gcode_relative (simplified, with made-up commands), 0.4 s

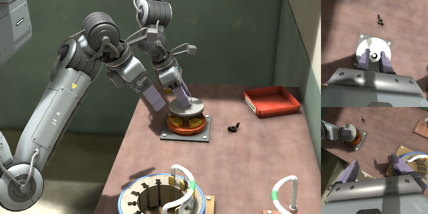R 394 38 247, 39 31 -87, 61 -79 -1, 94. L 462 277 104, 45 3 -89, 7 -100 0, 31. Base. Camera 579 -861 740, -15 85 -50, 99 15 -3

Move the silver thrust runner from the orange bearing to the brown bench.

T2 G91 G1 X0.7 Y9.1 Z46.9 A0.0 B0.2 C1.1 S0.0
